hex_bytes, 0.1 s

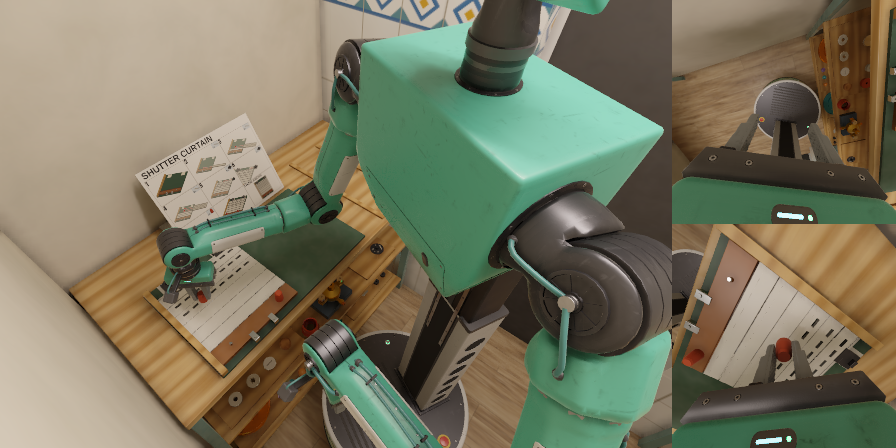R -360 876 515, 1 100 0, -100 1 -9, 23. L -10 813 254, 0 100 0, -41 0 91, 74. Base. Camera 980, 0 75 66, 100 0 0

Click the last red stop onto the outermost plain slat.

8DB728846800800800FFF800800800800800800541800800800
